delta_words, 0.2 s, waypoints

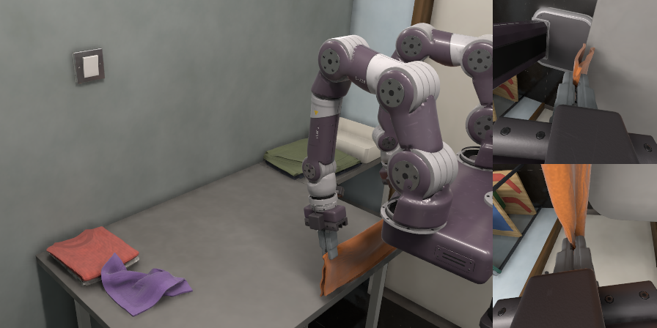R 499 743 1337, 44 90 2, -68 32 66, 5. L 226 747 1067, 18 96 -20, -69 26 67, 7. Base. Camera 1667, 1 43 90, 100 -2 0

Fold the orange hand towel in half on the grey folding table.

R down 1 tipright 1 close 5 L right 0 open 1 B500500500
